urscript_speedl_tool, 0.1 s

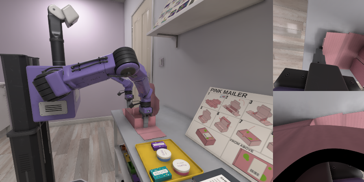R 54 347 778, 1 100 0, 33 0 -95, 7. L -69 339 1132, 3 100 -7, 33 -8 -94, 0. Base. Camera 362, 0 16 99, 100 0 0

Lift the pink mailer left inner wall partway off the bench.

speedl(in_tool([0.000, 0.000, 0.000, 0.00, 0.00, 0.00]), a=5) # right
rq_move(255) # right
speedl(in_tool([0.004, 0.062, -0.044, -0.75, -0.01, -0.03]), a=5) # left
rq_move(255) # left
set_base([0.000, 0.000, 0.00])
